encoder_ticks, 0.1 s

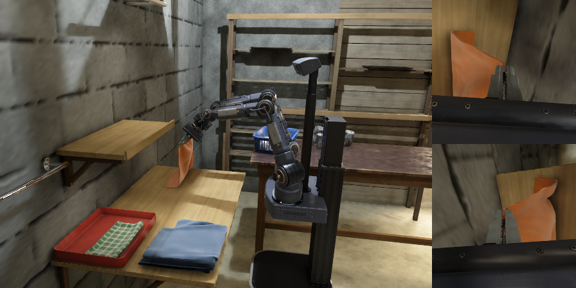R joints -42 32 -48 79 -2 35 -82, 650 -218 260, 66 -8 -74, -74 10 -67, 3. L joints -55 45 -51 74 -3 40 -65, 650 69 259, 67 8 -74, 73 8 67, 3. Torso joints 417. Base. Camera 172 1816 770, 15 -95 -27, -99 -17 2
1575,2416,1501,2952,2024,2448,1119,3,1419,2554,1465,2888,2012,2498,1308,3,417,0,0,2048

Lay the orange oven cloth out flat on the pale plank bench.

1553,2393,1490,3023,2008,2402,1125,5,1389,2538,1454,2961,2000,2450,1318,4,417,0,0,2048
